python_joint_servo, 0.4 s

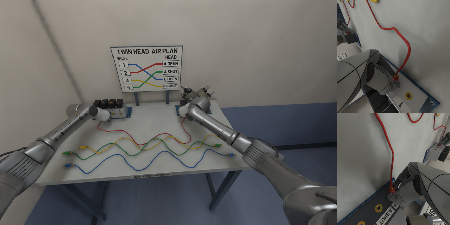R joints 40 34 -37 80 38 -49 -76, 825 -266 900, 79 -33 -52, 9 90 -43, 1, tips 17 40 134, 18 64 136, 7 48 68, -11 46 60. L joints 53 35 -43 59 71 -41 -108, 885 279 899, 84 15 -52, 10 90 42, 2, tips 17 -38 134, 17 -63 136, 7 -49 68, -11 -46 60. Torso joints 774. Base. Camera 133 -15 1483, 76 -14 -63, -18 -98 0
right.servo_j([0.704, 0.601, -0.643, 1.401, 0.670, -0.854, -1.320])
right.gripper.move(0.001)
right.move_thumb(0.017, 0.040, 0.134)
right.move_index(0.018, 0.064, 0.136)
right.move_middle(0.007, 0.048, 0.068)
right.move_ring(-0.011, 0.046, 0.060)
left.servo_j([0.923, 0.616, -0.758, 1.030, 1.245, -0.721, -1.888])
left.gripper.move(0.002)
left.move_thumb(0.017, -0.038, 0.134)
left.move_index(0.017, -0.063, 0.136)
left.move_middle(0.007, -0.049, 0.068)
left.move_ring(-0.011, -0.046, 0.060)
torso.move(0.774)
base.move(0.000, 0.000, 0.000)

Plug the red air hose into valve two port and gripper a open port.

right.servo_j([0.674, 0.612, -0.635, 1.465, 0.633, -0.870, -1.288])
right.gripper.move(0.000)
right.move_thumb(0.021, 0.075, 0.117)
right.move_index(0.024, 0.029, 0.118)
left.servo_j([0.883, 0.650, -0.756, 1.128, 1.187, -0.716, -1.814])
left.gripper.move(0.000)
left.move_thumb(0.021, -0.075, 0.116)
left.move_index(0.024, -0.027, 0.117)
left.move_ring(-0.012, -0.046, 0.060)
base.move(0.001, 0.000, -0.001)
